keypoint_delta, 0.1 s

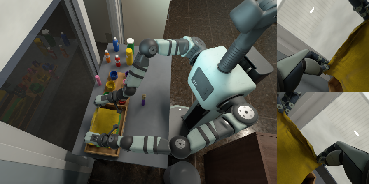R -234 859 392, -42 91 -1, -91 -42 -4, 0, tips 10 34 105, 18 40 105, 3 42 106, -11 39 103. L -256 861 204, -42 91 9, 89 42 -18, 0, tips 16 -35 104, 23 -43 106, 4 -39 104, -10 -38 102. Base. Camera 971, 1 87 50, 100 -1 0

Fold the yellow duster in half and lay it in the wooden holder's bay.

R500499501499501500499501500t505524490i498489495m501491495r500500500 L500500499503502499495498501t498481492i493513495m500504498r500499500 B500500500
